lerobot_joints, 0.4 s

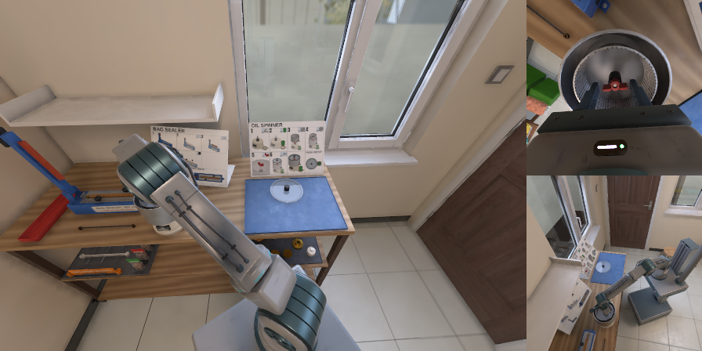R joints -29 50 -19 69 16 64 173, 665 204 991, 0 0 -100, 28 -96 0, 56. Torso joints 569. Base. Head -31 43. Camera -5 108 1586, 63 -38 -68, -51 -86 0
{"j1.pos": -29.2, "j2.pos": 49.9, "j3.pos": -19.4, "j4.pos": 69.0, "j5.pos": 16.4, "j6.pos": 63.7, "j7.pos": 172.5, "grip.pos": 51, "t1.pos": 569.0, "forward.pos": 0.0, "left.pos": 0.0, "turn_left.pos": 0.0, "pan.pos": -30.8, "tilt.pos": 42.6}

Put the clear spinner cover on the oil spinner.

{"j1.pos": -29.4, "j2.pos": 47.3, "j3.pos": -20.2, "j4.pos": 66.6, "j5.pos": 15.7, "j6.pos": 68.7, "j7.pos": 173.0, "grip.pos": 51, "t1.pos": 569.0, "forward.pos": 0.0, "left.pos": 0.0, "turn_left.pos": 0.0, "pan.pos": -30.8, "tilt.pos": 42.6}
